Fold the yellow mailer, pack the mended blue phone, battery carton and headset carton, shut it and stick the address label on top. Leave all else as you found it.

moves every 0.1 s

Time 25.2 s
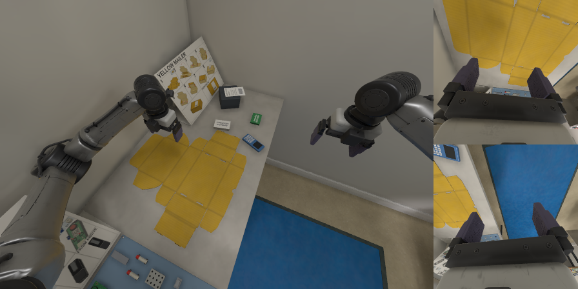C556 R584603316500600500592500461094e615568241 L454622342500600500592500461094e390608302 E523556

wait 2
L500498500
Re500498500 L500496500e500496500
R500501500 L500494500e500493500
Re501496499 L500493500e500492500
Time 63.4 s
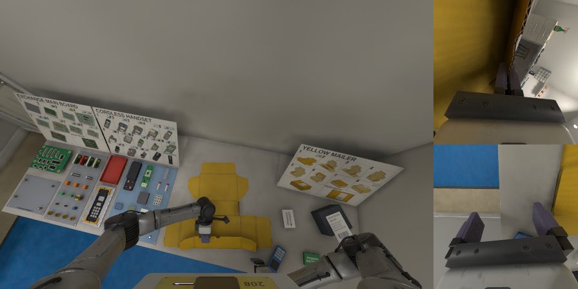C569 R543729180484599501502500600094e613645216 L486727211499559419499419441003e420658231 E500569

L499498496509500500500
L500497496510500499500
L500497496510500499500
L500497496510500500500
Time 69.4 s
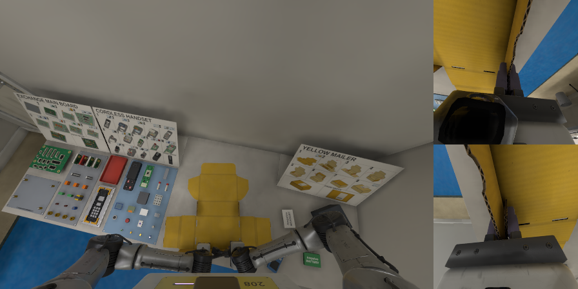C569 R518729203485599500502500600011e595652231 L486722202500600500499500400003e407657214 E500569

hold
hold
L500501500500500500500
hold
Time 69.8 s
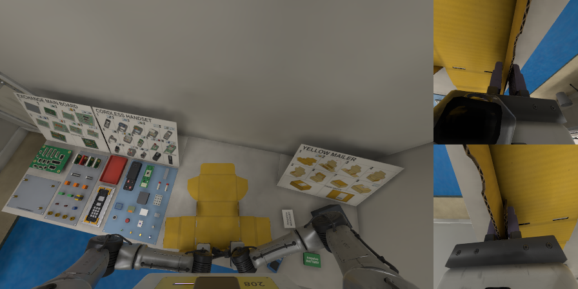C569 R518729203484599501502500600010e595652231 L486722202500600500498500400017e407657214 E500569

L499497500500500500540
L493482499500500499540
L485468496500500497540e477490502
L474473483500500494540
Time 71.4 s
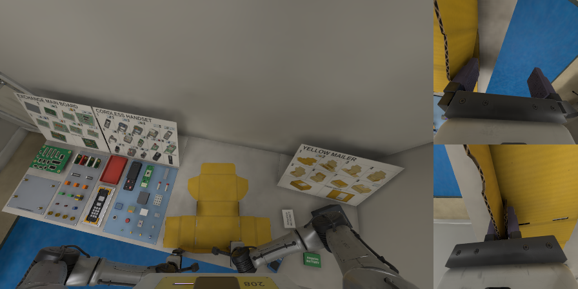C569 R518729203484599501503500600010e596652231 L458729191516599500498500400094e382643209 E500569

L516500523
L523500517
L525500512
L527500512e520513511
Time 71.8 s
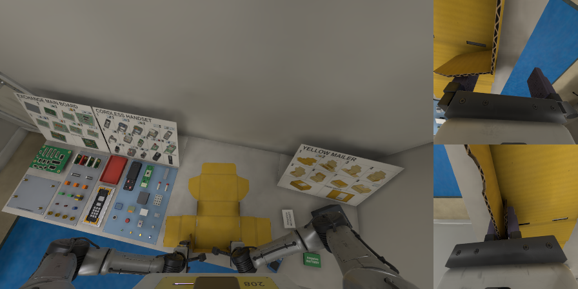C569 R518729203485599501503499600010e596652231 L466729198516599500499500400094e387647213 E500569

L526500513e521512512
L528500509
L530500503500500500460
L527500501500500500460
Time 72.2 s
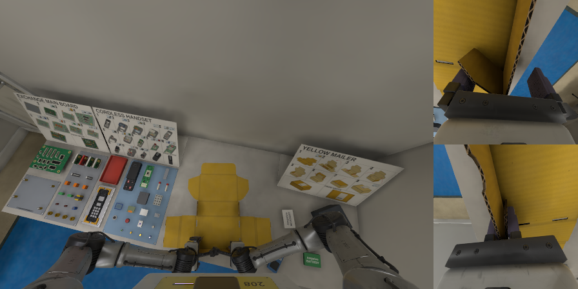C569 R518729203485599501502500600010e596652231 L478729202516599500499500400094e396652216 E500569

L520499505500500500460
L510499505500500500460
L503500503500500500460
L500501499500500500460
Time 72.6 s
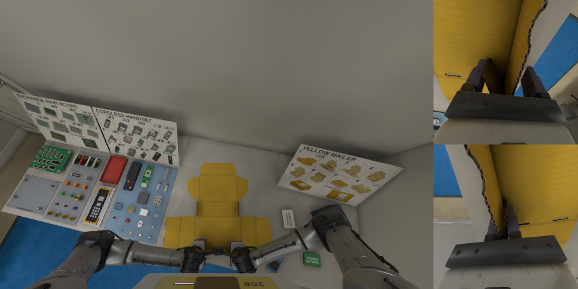C569 R518729203485599501502500600010e595652231 L483729203516599500499500400063e401654217 E500569

L499501499500500500460
L500500499500500500460
L500500500500500500460
L500500500500500500460
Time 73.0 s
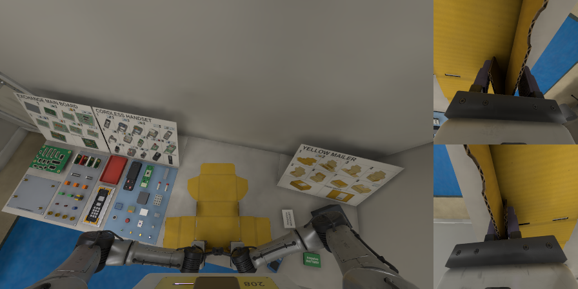C569 R518729202484599501502500600010e595652231 L483729203516599500499500400046e401654217 E500569

L500500500500500500462
hold
hold
hold
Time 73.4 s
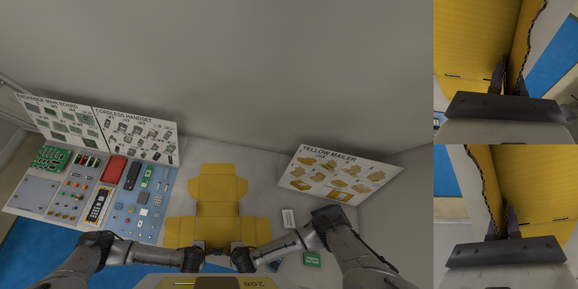C569 R518729203484599501502500600010e595652231 L483729203516599500499500400012e401654217 E500569

hold
hold
hold
L500500500500501500496
L500500500500501500504
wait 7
L500500500500501500540
L500500500500501500540
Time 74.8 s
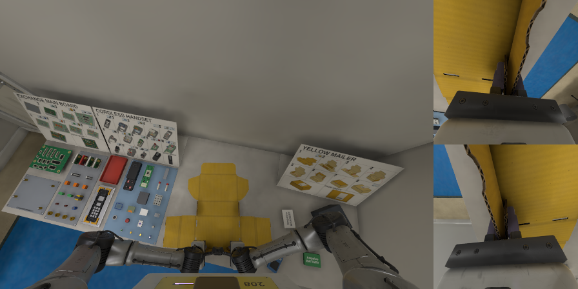C569 R518729203485599501502500600010e596652231 L483729203516599500499500400011e401654217 E500569

L500500500500501500540
L500500500500500500540
L500500500500500500540
L500500500500500500535
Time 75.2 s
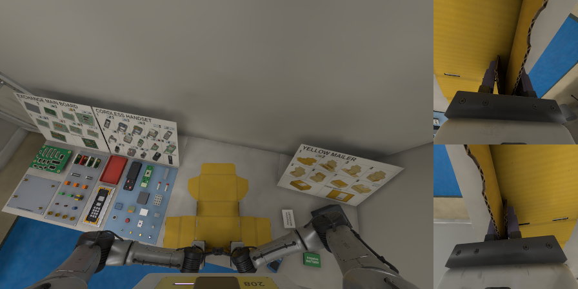C569 R518729203485599501502500600010e596652231 L483729203516599500499500400038e401654217 E500569

hold
hold
hold
hold
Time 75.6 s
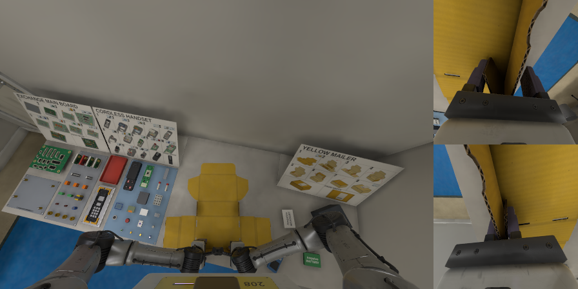C569 R518729203485599501502500600010e596652231 L483729203516599500499500400064e401654217 E500569

L497498504500500500530
L493494513
L489487518
L486478516
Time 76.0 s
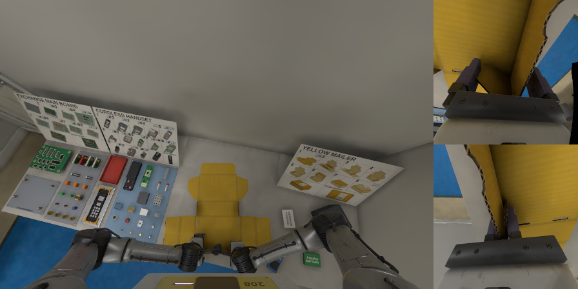C569 R518729203485599501502500600010e595652231 L481726207516599500499500400091e398652219 E500569

L485470509e480487510
L487463505
L491467506497497503460
L495481510493493507460
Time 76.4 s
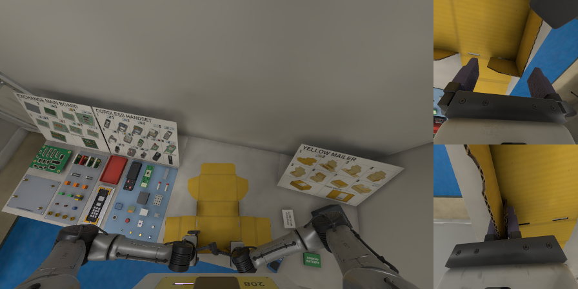C569 R518729203485599501502500600010e596652231 L475713211515599499500499400094e390647223 E500569

L497493515491489509460
L498498516490487510500
L497498515490487511460
L498498515490487511463
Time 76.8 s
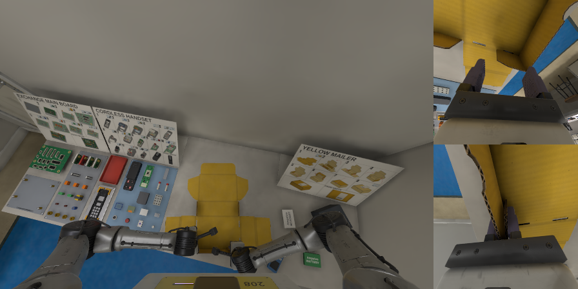C569 R518729203485599501502500600010e596652231 L474711216502599487518487403068e393648226 E500569

L498498515490487511500
L498498515490487510500
L498498514490487510500
L497499514490487511500
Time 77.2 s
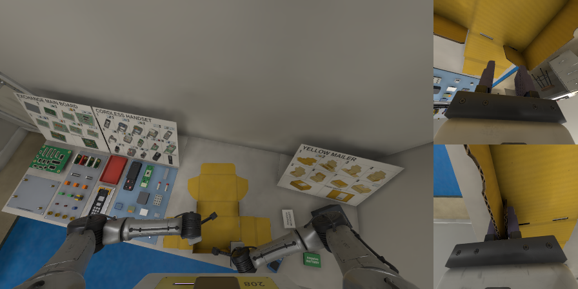C569 R518729203485599501502500600010e596652231 L473710223491596472538477410040e397649229 E500569

L498499514490487511500
L499499514490487511500
L499498514490487510500
L499498514490487510500
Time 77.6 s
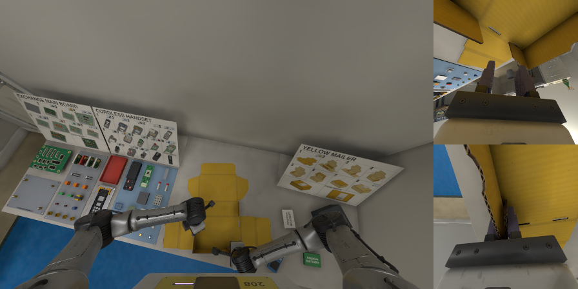C569 R518729203485599501502500600010e595652231 L473709228484588456558472423040e402651232 E500569

L499499514490487511500
L500499514490487511500
L500499513489487511500e511499514
L500500513490487510500e509496520
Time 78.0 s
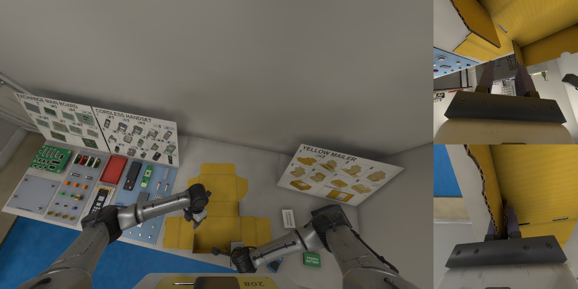C569 R518729203485599501502500600010e595652231 L472709234481578440575472440040e407652236 E500569

L500502514490487510500e509495522
L500503513490487510500e509495520
L501504513490487511500e511497515
L501505513490487511500e512497515
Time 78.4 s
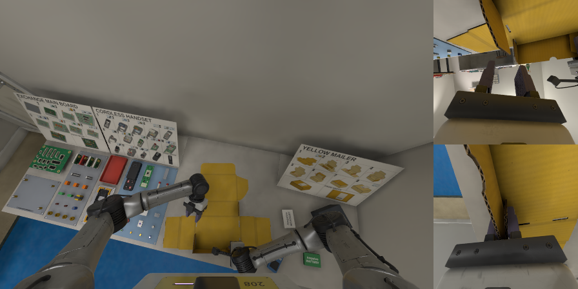C569 R518729203485599501502500600010e595652231 L473710239483565426588477459040e410650244 E500569

L501506513490487510500e512497515
L501507514490487510500e513499511
L501508514490487510500
L502508512490487511500
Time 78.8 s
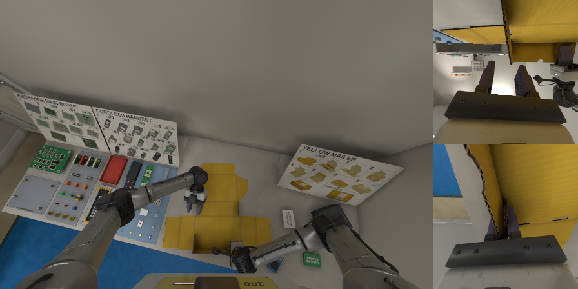C569 R518729203485599501502500600010e596652231 L473713245489551415597487479040e416650248 E500569

L501508512490488510500e516498510
L501508512491488510500e516497513
L501507511493491508500
L501505505496495504500
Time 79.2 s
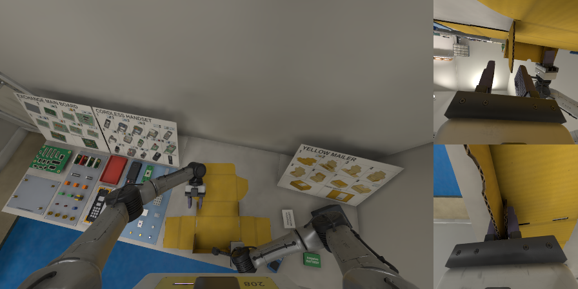C569 R518729203485599501502500600010e595652231 L473716250497539408600499496040e423649252 E500569

L501502501499498501500
hold
hold
L499515497500499500485
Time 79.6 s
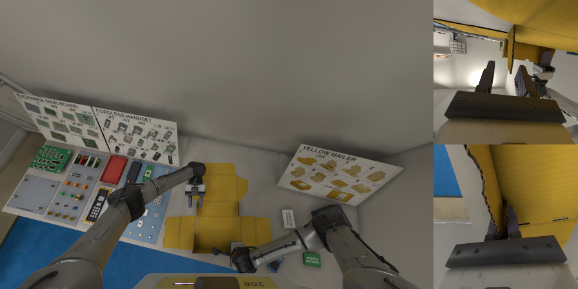C569 R518729203485599501502500600010e595652231 L474716250499538407600500498040e424649252 E500569

R500500500500500500540 L499528495500499500460
R500500500500500500540 L499523494
R501500500500500500540 L500508498
R500500500500500500540 L499501501
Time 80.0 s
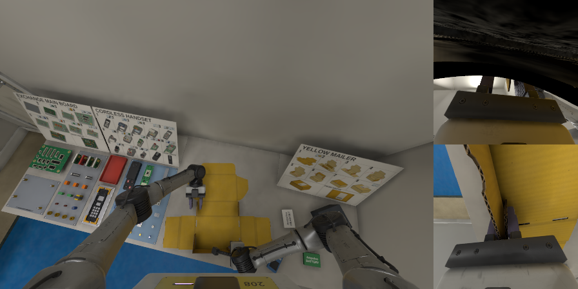C569 R518729203484599501502499600010e595652231 L473724249499537407600500499033e429651251 E500569

R500500500500500500540
R500500500499500500540
R500500500499500500536
hold
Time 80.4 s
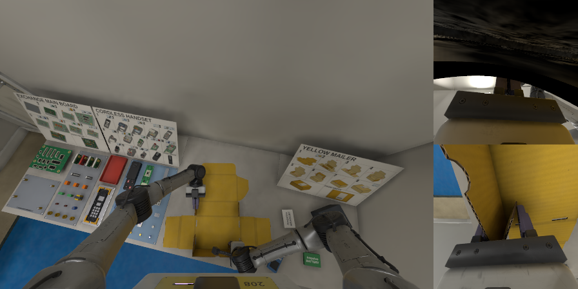C569 R518729203485599500502500600046e596652231 L473724249499538407600500499003e429651251 E500569

hold
hold
hold
hold
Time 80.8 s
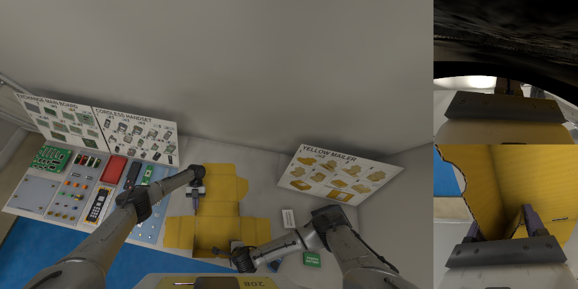C569 R518729203485599500502500600064e596652231 L473724249499538407600500499002e430651251 E500569

R501499501500499500530
R505496508
R511491516
R515483518
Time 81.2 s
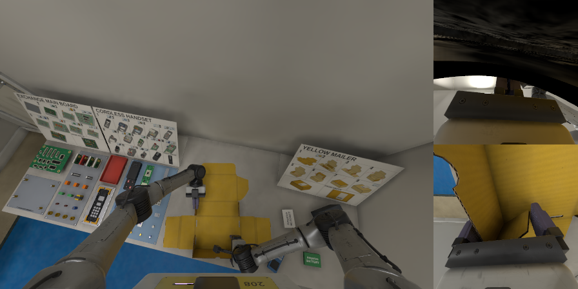C569 R521727206485599500501500600091e598650233 L473724249499538407600500499002e430651251 E500569

R516475513e520484512 L500500500501500500500
R514466507e520484511 L500498497508500500500
R511463504500501500460e519486506 L500496494515500500500
R507473502500507500460e516492497 L499494492520500500500
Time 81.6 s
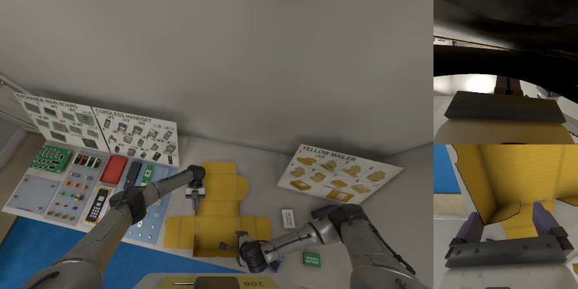C569 R526714209484599500502500600094e606644237 L474723248499547412600500499002e423651250 E500569

R505486502500515500460e512497489 L499495492520500500500
R504495502500520500500e509500485 L499496491520500500500
R504496502500520500460 L500496491520500500500
R503497502500520500500 L500497491521500500500
